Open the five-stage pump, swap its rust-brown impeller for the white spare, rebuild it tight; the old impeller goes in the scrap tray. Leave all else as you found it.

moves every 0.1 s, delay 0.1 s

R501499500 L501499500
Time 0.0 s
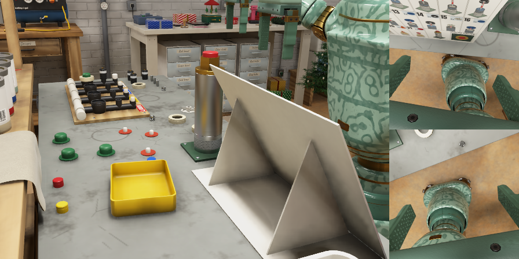C520 R538527553500600500474500597110e560486620 L549530458500600501474500597110e610494422

R500494501500503500500
R499486503500507500500
R498483505500512500500
R497485506500516500494
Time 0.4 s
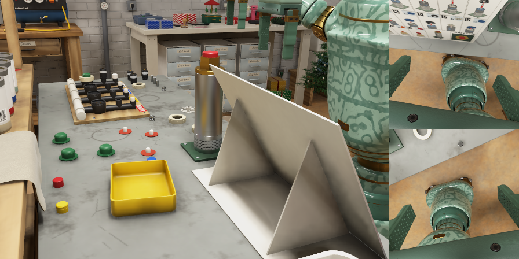C520 R537523554501600500485500599110e562484620 L550530457500600501474500597110e610494422

R496489506500517501500
R496491507500517500497
R497492507500517500500
R497493507500517500500
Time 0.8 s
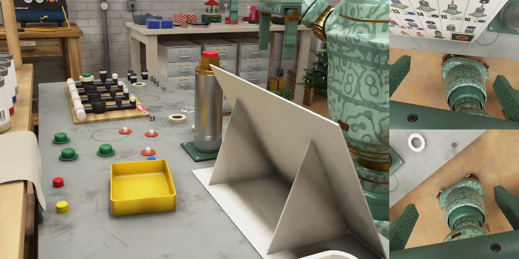C520 R535518557500600500511500599101e563482621 L550530457500600501474500597110e610494422

R497495506500517500500
R496496506500518501500
R496499507500517501500
R498503506500515500500
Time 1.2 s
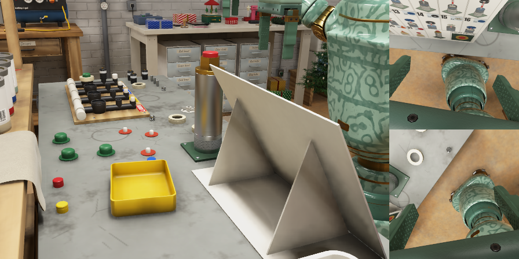C520 R533517560500600500537500593101e564482622 L550530457500600501474500597110e610494422

R499503504500510500500
R499501502500504500500
hold
hold
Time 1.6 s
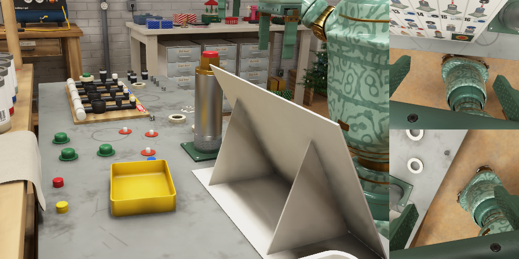C520 R533518561500600500546500589101e564483623 L550530457500600501474500597110e610494422

hold
hold
R501499500
R502499500
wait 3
B501499504
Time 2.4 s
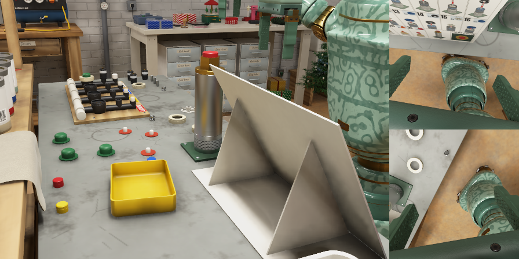C520 R533518561500600500546500589101e564483623 L550530457500600501474500597110e610494422

B502497513
L500500500 B504494526
B507491539
B509489551
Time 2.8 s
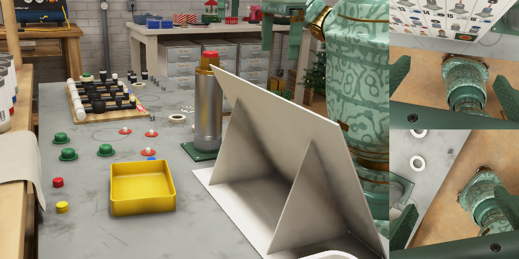C520 R531518555500600500541500591101e556483618 L553530453500600500469500595110e617494421

B511487560
B512486567
B513485571
B513484573
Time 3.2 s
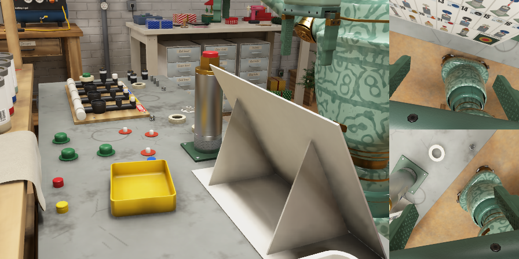C520 R524518530500600500520500598101e536483599 L568530436500600501449500586110e636494418

B513484573
B513485571
B512486565
B511488558
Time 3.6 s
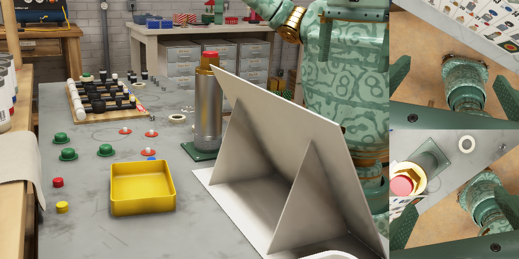C520 R522518508500600500500500600101e520483575 L584530424500600501433500574110e656494420

B509490548
B506492537
B504495524
B502498511
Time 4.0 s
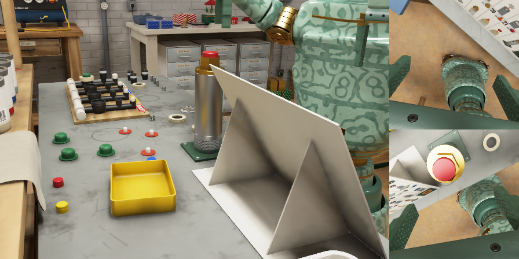C520 R524518492500600500487500599101e513483561 L596530417500600501424499565110e667494423

hold
hold
R501499501500523500500
R500499500500546500500
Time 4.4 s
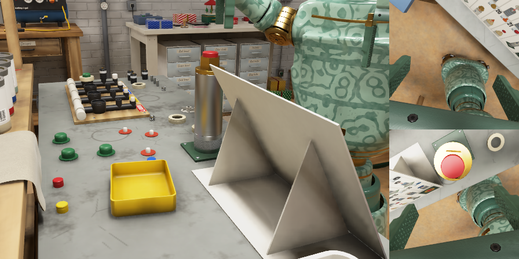C520 R524518491500600500500500600101e513483560 L597530417500600501423500564110e667494423

R500500500500554500500
R501500501500554500500
R501499501499554500500
R500499501499554500500
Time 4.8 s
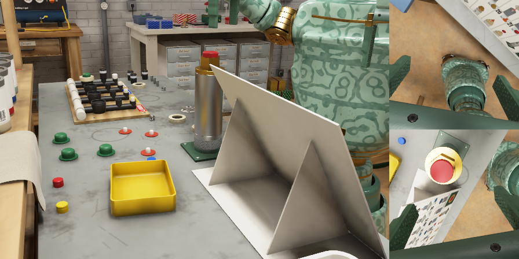C520 R524518491500600500566500575101e512485559 L597530417500600501423500564110e667494423

R500500501500554500500
R500500500500554500500
R501500500500555500500
R501499501500555500500
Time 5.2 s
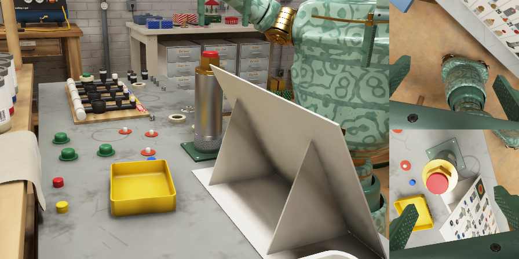C520 R524518491500600500600500491101e511487558 L597530416500600501423500564110e667494423

R501499501500554500500
R500500500500554500500
R500500500500554500500
R501499500499554500500e496509496
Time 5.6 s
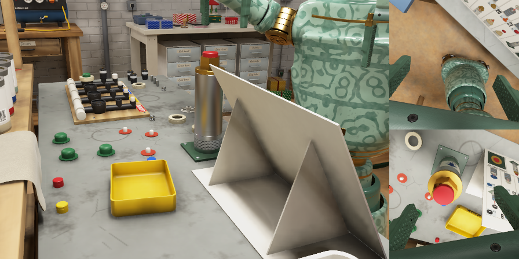C520 R524518491500600500560500420101e510489557 L597530417500600501423500564110e667494423

R501499501500554500500
R500500501500554500500
R500500501500554500500
R501500501500554500500
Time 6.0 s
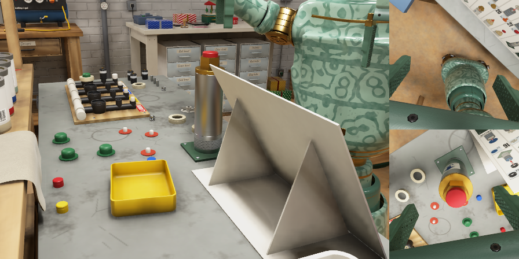C520 R524518491500600500482500402101e509493556 L597530417500600501423500564110e667494423

R501499500500554500500e500501499
R500499500500554500500
R500499501500554500500e501497501
R501500501500554500500
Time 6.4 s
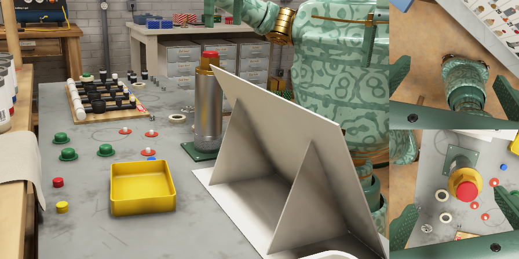C520 R524518491500600500421500439101e509493555 L597530416500600501423500564110e667494423

R501500501499554500500e500499501
R499501500499550500500
R492507501500531500500
R485517501500511499500
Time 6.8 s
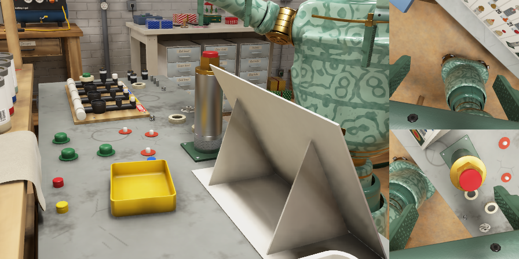C520 R524518491500600500400500510101e508495556 L597530417500600501423500564110e667494423

R483527501
R486534501
R493537501
R499537501
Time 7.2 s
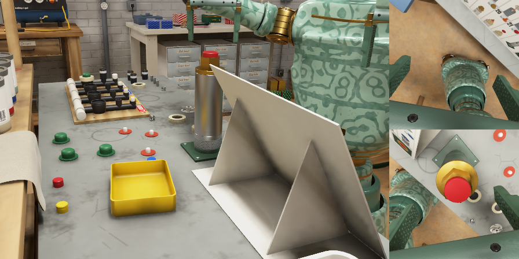C520 R517534491501600500401501514101e504505558 L597530417500600501423500564110e667494423

R501537501
R501536501e494528503
R501527501e496522501
R500516501e498513501
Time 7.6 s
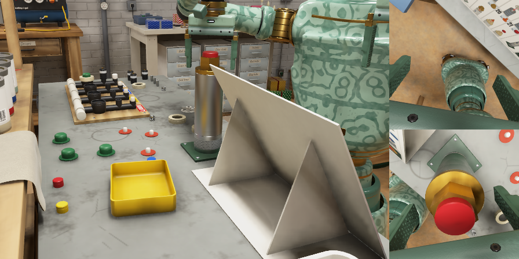C520 R517549491500600500401500514101e501516559 L597530416500600501423500564110e667494423

R501506500
R501501500
hold
R500500501500500500460
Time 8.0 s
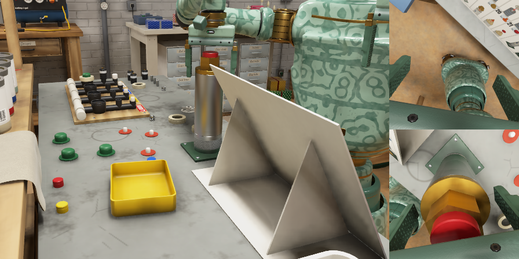C520 R517551491500600500401500514101e501517559 L597530417500600501423500564110e667494423

R500499501500500500460
R500499501500500500460
R502499500500500500490
R502499500500500500490
R502499500500500500490
hold
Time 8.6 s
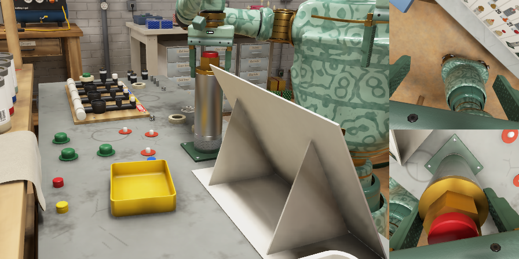C520 R516551491500600500401500514076e501517559 L597530417500600501423500564110e667494423

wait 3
R502499500500477500500
R502499500500455500500
R502499500500447500500
R502499500500446500500
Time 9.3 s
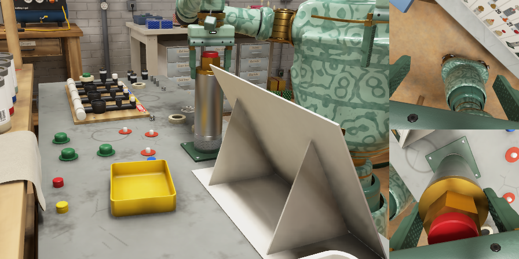C520 R516551491500600500411500453076e501514560 L597530417500600501423500564110e667494423

R503499500500446501500
R503499500500446501500
R503499500500447501500
R503499501500447501500
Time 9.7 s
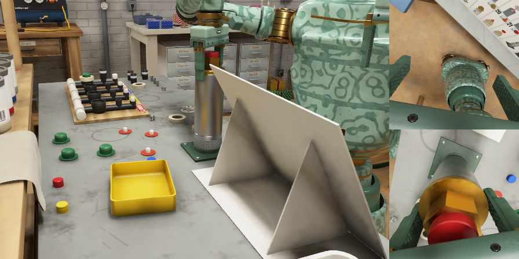C520 R516551491500600500473500404076e502510561 L597530416500600501423500564110e667494423

R504499501500447501500
R504499501500447500500
R504499501500447500500
R504499502500447500500
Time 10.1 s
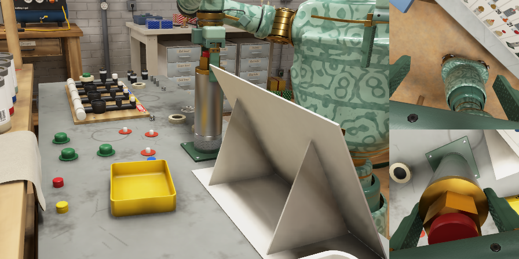C520 R516551491500600500542500409076e502507561 L597530416500600501423500564110e667494423

R504499502500447500500
R504499502500447500500
R503499503500447500500
R503499503500447500500
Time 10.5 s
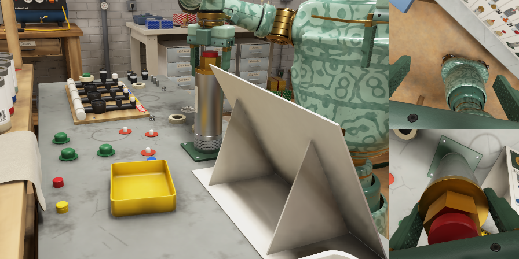C520 R516550490500600500595500467076e503504562 L597530416500600501423500564110e667494423

R503499503500447500500
R502499503500447501500
R502499503500447501500
R501499503500447501500
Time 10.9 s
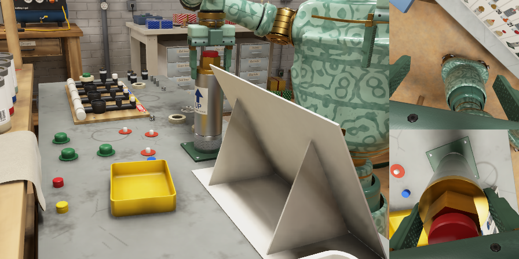C520 R517550490500600500589500546076e504502562 L597530416500600501423500564110e667494423

R501499503500447501500
R500499502500448501500
R500499502500448501500
R500499502500447501500
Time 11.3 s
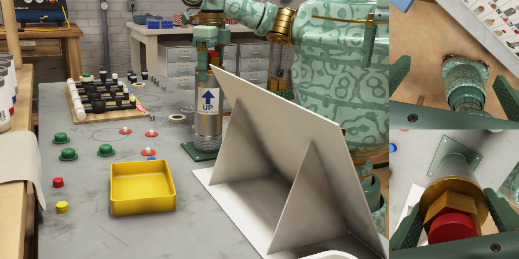C520 R517550491501600500529500596076e505500562 L597530416500600501423500564110e667494423

R499499502500447501500
R499499501499447501500
R499499501499447501500
R499499500499451500500
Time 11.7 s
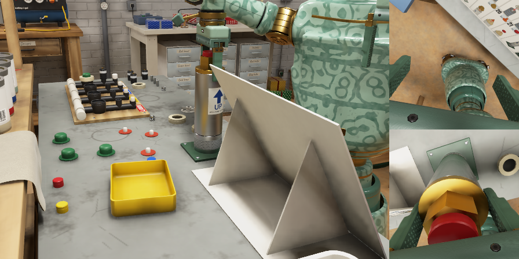C520 R517550491500600500442500582076e505498563 L597530417500600501423500564110e667494423

R500499500500470500500
hold
hold
hold
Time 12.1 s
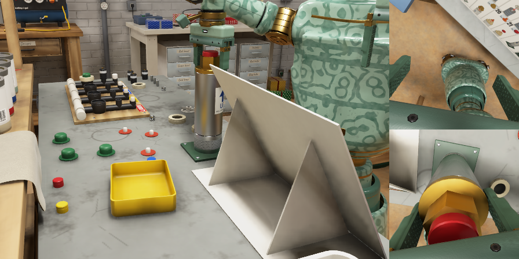C520 R517550491500600500429500570076e505497563 L597530417500600501423500564110e667494423

R500499499499500500510
hold
hold
R500500501
R500500501500513500500
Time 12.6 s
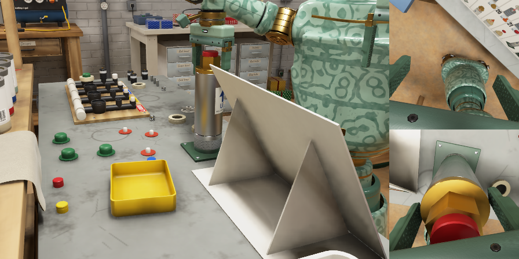C520 R517550491500600500429500570086e505497563 L597530416500600501423500564110e667494423

R500499501500535500500
R501499500500550500500
R501499500500554500500
R500500501500554500500
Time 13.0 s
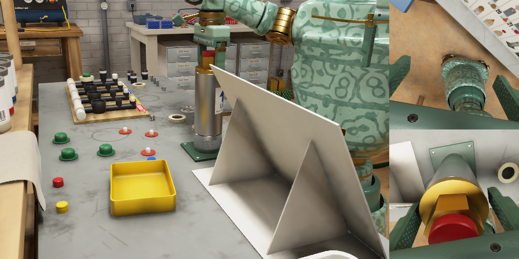C520 R517550491500600500477500597086e505499562 L597530416500600501423500564110e667494423

R500500501500554500500
R501499500499554500500
R501499500499555500500
R500500501500555499500
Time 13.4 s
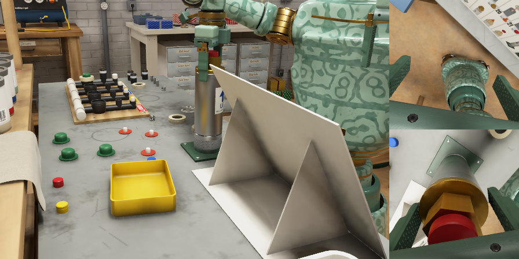C520 R517550491500600500565500576086e504501562 L597530417500600501423500564110e667494423

R500500501500554499500e499503500
R500500500500554500500
R501499500500554501500
R501499501500554500500
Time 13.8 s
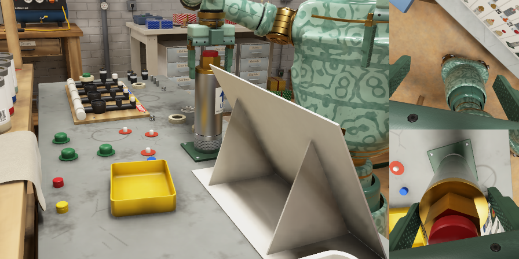C520 R516550491500600500599500513086e504503562 L597530417500600501423500564110e667494423

R500500501500554500500
R500500500500555500500
R501499500500555500500
R501499500500554500500
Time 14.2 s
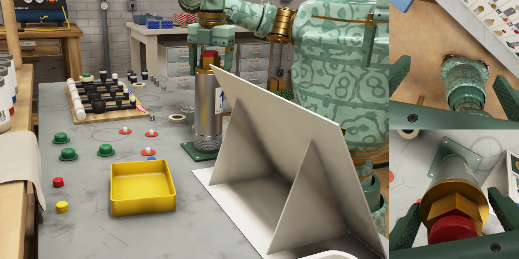C520 R516550491500600500576500435086e503506561 L597530417500600501423500564110e667494423

R500500501500554500500
R500500501500554500500
R501499501500554500500
R501499500500555500500
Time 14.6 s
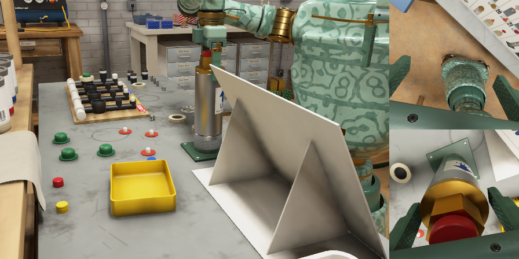C520 R516550491500600500504500400086e502509561 L597530417500600501423500564110e667494423

R500500500500555500500
R500500501500542500500
R500500501500519500500
hold
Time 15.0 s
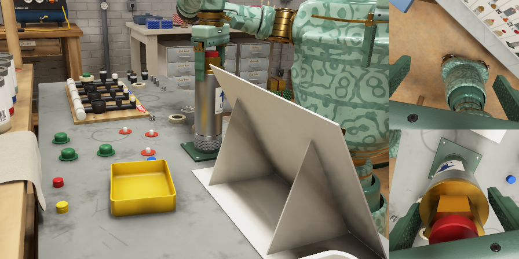C520 R516550491500600500439500421086e502512560 L597530417500600501423500564110e667494423

R501499500500500500500
R501499500500500500460
R500499501500500500460
R500500501500500500460
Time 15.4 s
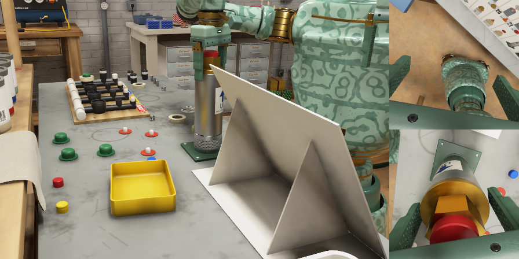C520 R516550491500600500438500421075e502512560 L597530416500600501423500564110e667494423

R501500501500500500490
R501500501500487500490
R501499501500465500490
R501499501500450500500
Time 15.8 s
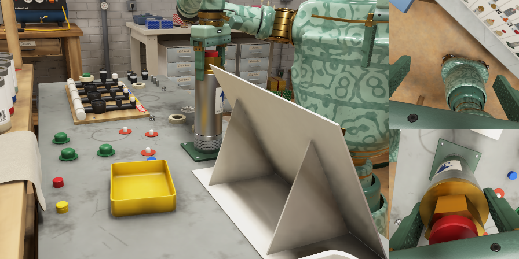C520 R516550491500600500451500413076e502511560 L597530416500600501423500564110e667494423

R501499501500446500500
R501499501500446500500
R501499501500446501500
R501499501500446501500
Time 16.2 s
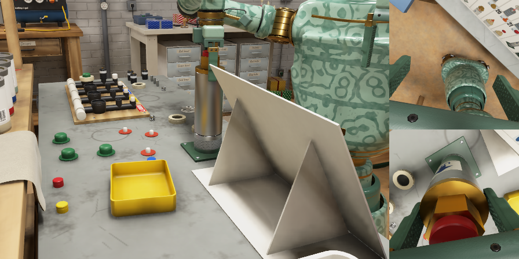C520 R516550491500600500531500405076e502507561 L597530416500600501423500564110e667494423

R501499501500446500500
R501499500500446500500
R501499500500446501500
R501499500500446501500
